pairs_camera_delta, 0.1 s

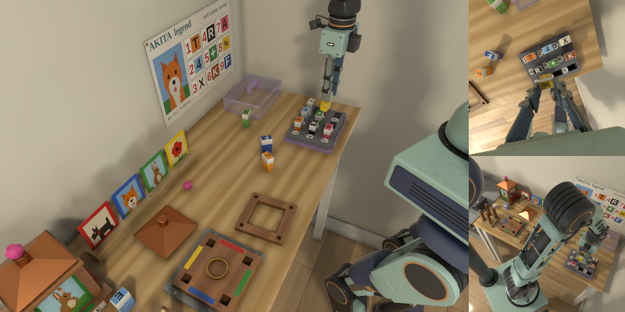R 270 -185 882, 5 74 67, 61 -56 56, 31. Base. Camera 642, -6 -73 -68

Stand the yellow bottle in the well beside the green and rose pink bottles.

position x=+34 y=+9 z=+30 rotation rx=-0.3 ry=-5.2 rz=-5.4 grip=-4 | base forward=+0 left=+0 turn_left=+0.0
